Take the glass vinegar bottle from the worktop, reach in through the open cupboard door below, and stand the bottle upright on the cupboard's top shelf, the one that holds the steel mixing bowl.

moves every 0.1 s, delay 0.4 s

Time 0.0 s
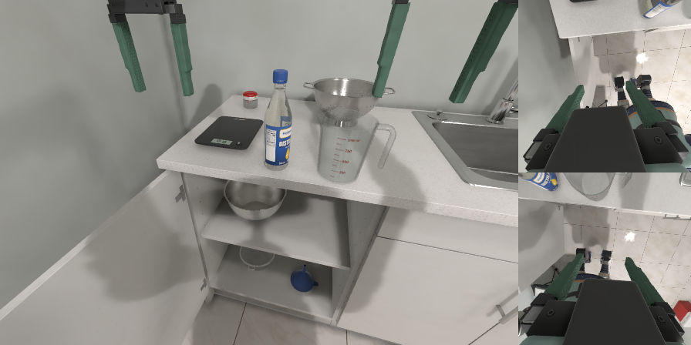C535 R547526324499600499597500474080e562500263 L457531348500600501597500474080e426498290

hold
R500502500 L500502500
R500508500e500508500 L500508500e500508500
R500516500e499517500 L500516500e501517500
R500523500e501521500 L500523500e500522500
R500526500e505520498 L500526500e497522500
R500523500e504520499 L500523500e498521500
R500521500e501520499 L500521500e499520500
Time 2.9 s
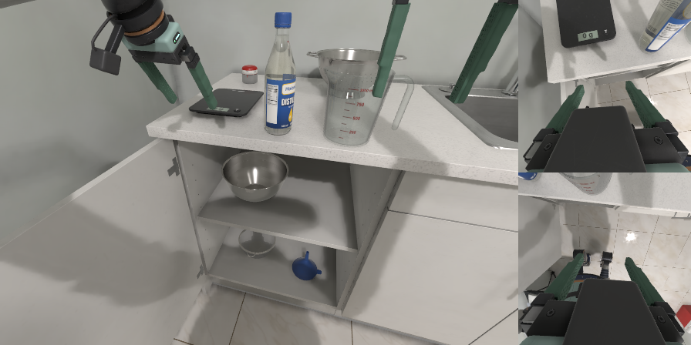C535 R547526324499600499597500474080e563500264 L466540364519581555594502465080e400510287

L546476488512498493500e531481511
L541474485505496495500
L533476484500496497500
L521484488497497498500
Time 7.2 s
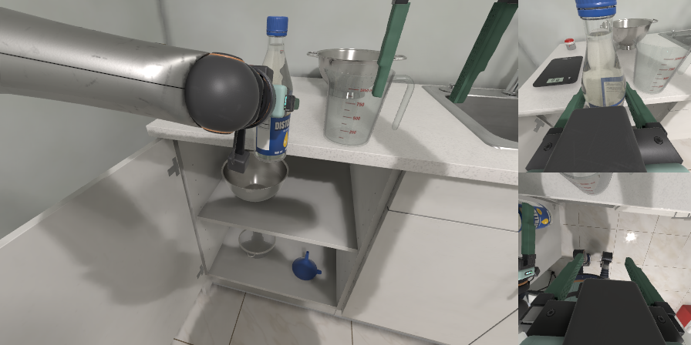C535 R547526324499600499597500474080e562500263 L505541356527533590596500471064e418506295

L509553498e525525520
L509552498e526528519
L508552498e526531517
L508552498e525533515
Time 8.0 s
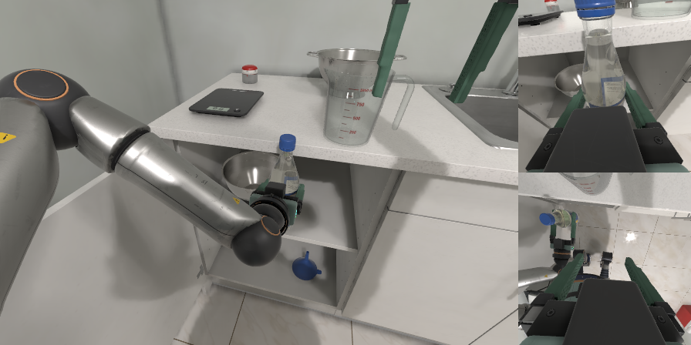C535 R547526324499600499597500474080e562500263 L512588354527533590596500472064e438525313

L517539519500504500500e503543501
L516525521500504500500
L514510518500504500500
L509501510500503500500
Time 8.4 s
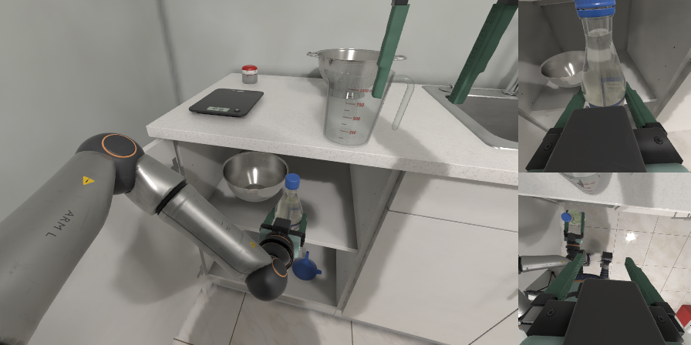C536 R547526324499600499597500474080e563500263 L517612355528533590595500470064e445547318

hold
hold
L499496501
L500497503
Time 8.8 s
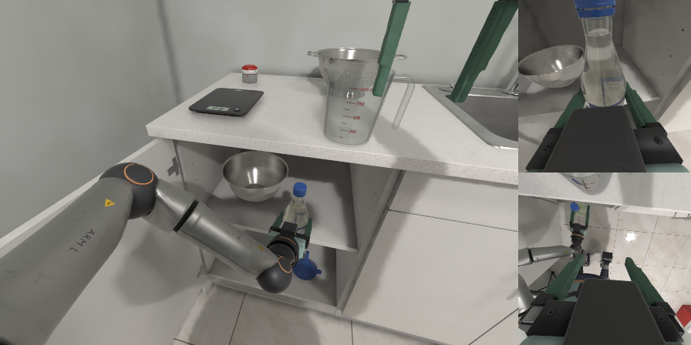C535 R547526324499600499597500474080e562500263 L523622364533533588594500465064e447559318

L505499512500501500500e497506500
Re501499499 L511502522500503500500e498511499
L514504533501504500500e505508499
L517503540501505500500e510507498
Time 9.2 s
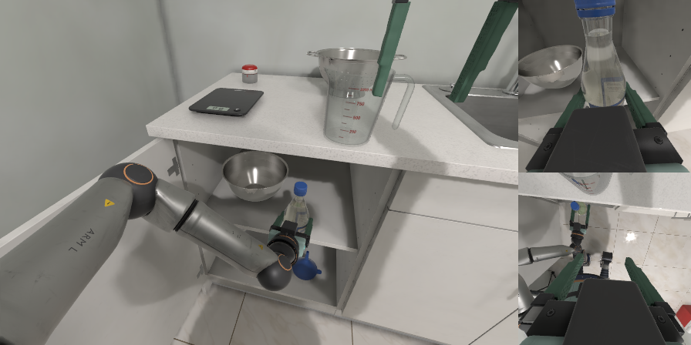C536 R547526324499600499597500474080e562500263 L524622364533533588594500465064e446559318

L519504543500506500500e516508498
L519503542500506500500e520509497
L517504539500505500500e522512495
L515503535500504500500e524514493
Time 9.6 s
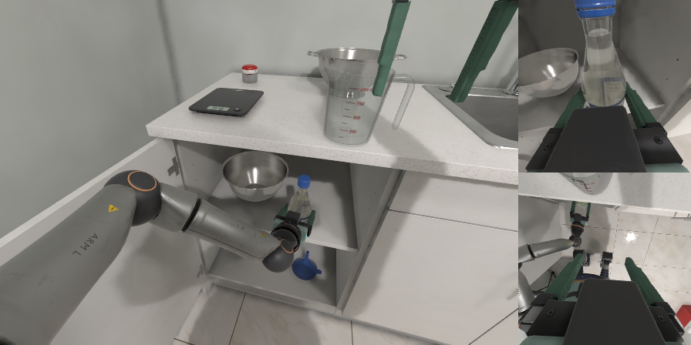C535 R547526324499600499597500474080e562500263 L529624375537533587592500460064e447563318

L510504524500503500500e519512493
L506505514500502500500
L503507507
L503508504
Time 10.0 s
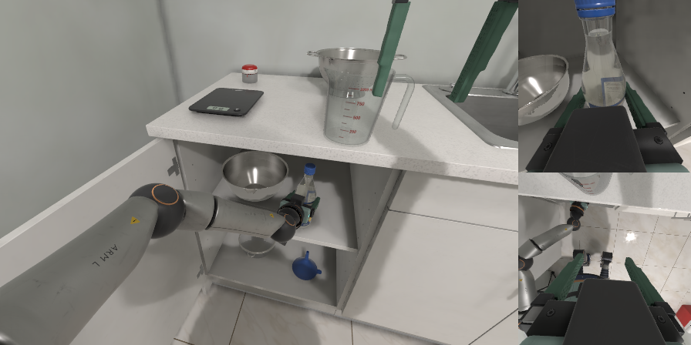C536 R547526324499600499597500474080e562500263 L536627394544533583588500453064e455568316

L502509502
L500508501
L499505500
hold
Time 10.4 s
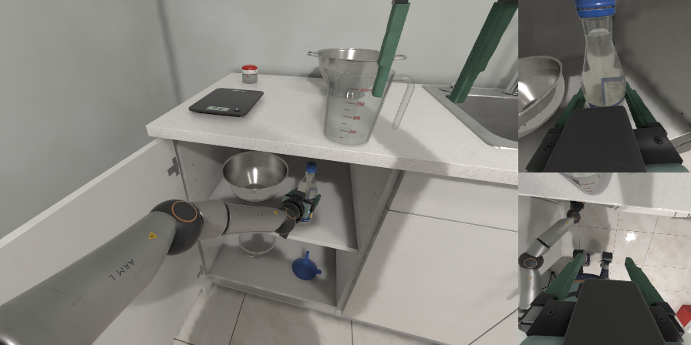C536 R547526324499600499597500474080e562500263 L539631400546533582587500451064e462574313

L500504499500501501500
hold
hold
L500505499500500501516
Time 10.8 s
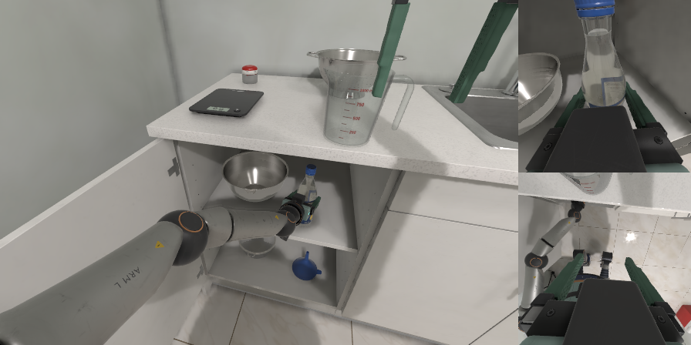C535 R547526324499600499597500474080e562500264 L539633401546533582587499451064e465578311

hold
hold
hold
L499500498
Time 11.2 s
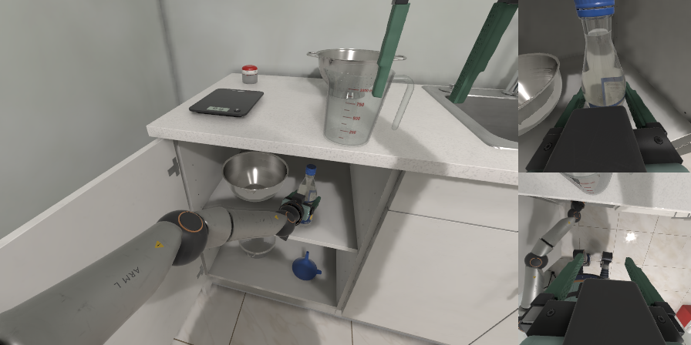C535 R547526324499600499597500474080e562500264 L539633401547532582587499451066e464578311

L494498489
L488494479
L482492468e463477514
L479490462e463477512
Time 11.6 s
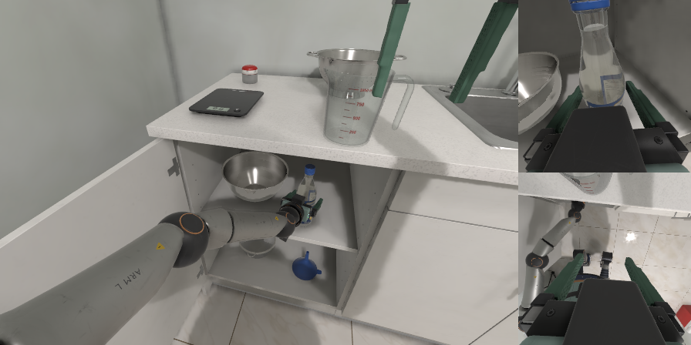C535 R547526324499600499597500474080e562500263 L539634400547533582587500451080e465578311

L476489458e462481508
L476489458e466485505
L480490465e473490502
L486493474e483493501
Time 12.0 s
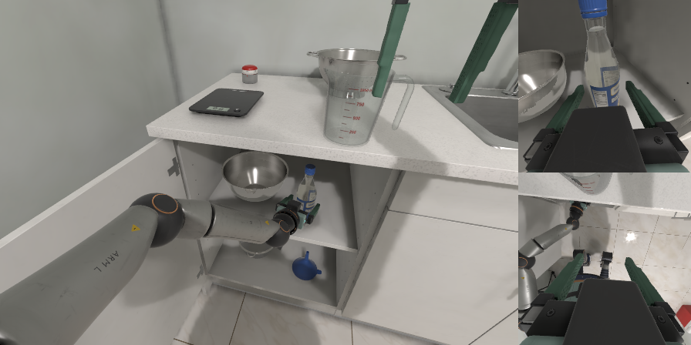C535 R547526324499600499597500474080e562500263 L533632390546533582587500451080e454572316

L493497487
L498500495
L499500499
hold
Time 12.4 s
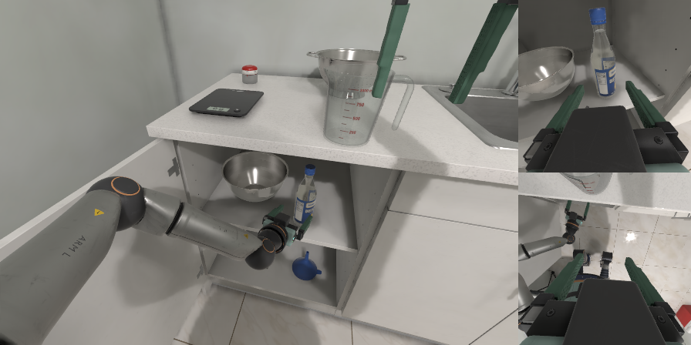C535 R547526324499600499597500474080e563500263 L524628373546533582587500451080e440566318

hold
hold
hold
hold
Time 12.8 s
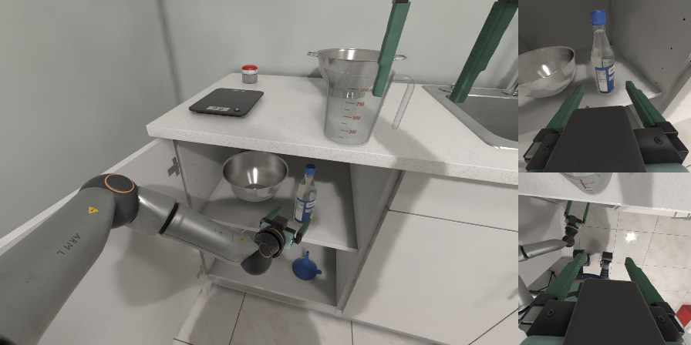C535 R547526324499600499597500474080e562500264 L523627371546533582587500451080e437564318

hold
hold
hold
hold
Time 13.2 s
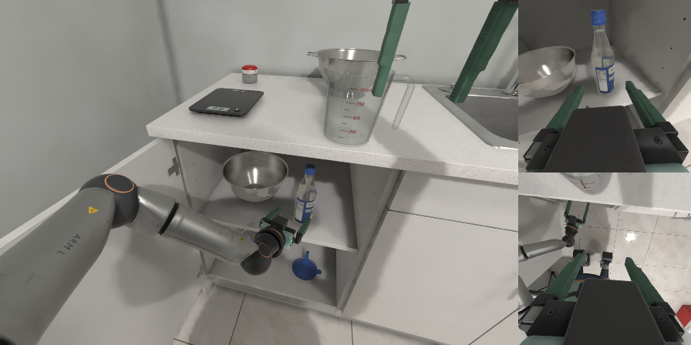C535 R547526324499600499597500474080e562500264 L523627371546533582587500451080e437564318

hold
hold
hold
hold
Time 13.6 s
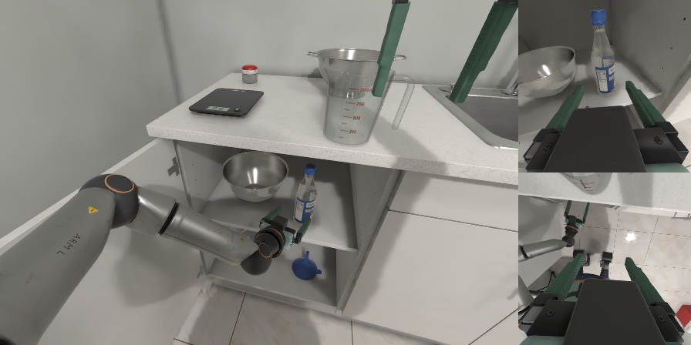C535 R547526324499600499597500474080e562500264 L523627371546533582587500451080e437565318

done
